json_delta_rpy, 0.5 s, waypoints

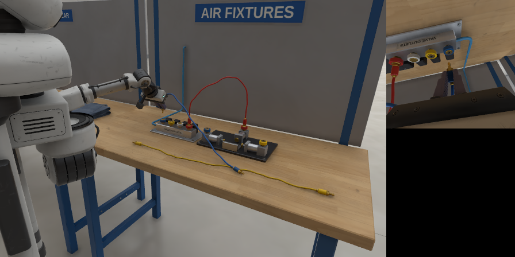R 739 452 139, 61 36 -71, -48 88 3, 14. Camera 156 -655 490, 54 77 -35, 83 -56 2

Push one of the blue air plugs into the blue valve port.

{"arm": {"position": {"x": 4.3, "y": 7.2, "z": -14.0}, "rotation": {"roll": -0.7, "pitch": -2.8, "yaw": 2.0}, "grip": 0.00}}
